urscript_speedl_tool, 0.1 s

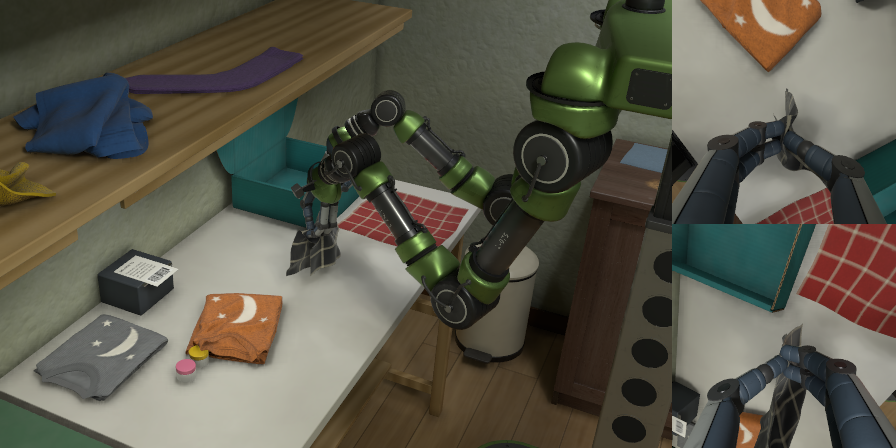R 24 881 1733, -20 98 4, 98 20 1, 0, tips 0 -5 143, 12 5 145, -12 6 145. L -24 882 1526, -20 98 5, -56 -15 81, 0, tips 0 7 143, 12 -8 145, -12 -9 145. Base. Camera 1040, 1 49 87, 100 -3 0

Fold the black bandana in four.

speedl(in_tool([0.001, -0.004, -0.002, 0.00, 0.00, 0.00]), a=5) # right
rq_move(255) # right
set_thumb([0.000, 0.000, 0.000]) # right
set_index([0.000, 0.000, 0.000]) # right
set_middle([0.000, 0.000, 0.000]) # right
speedl(in_tool([0.000, 0.000, 0.000, 0.00, 0.00, 0.00]), a=5) # left
rq_move(255) # left
set_thumb([0.000, 0.000, 0.000]) # left
set_index([0.000, 0.000, 0.000]) # left
set_middle([0.000, 0.000, 0.000]) # left
set_base([0.000, 0.000, 0.00])
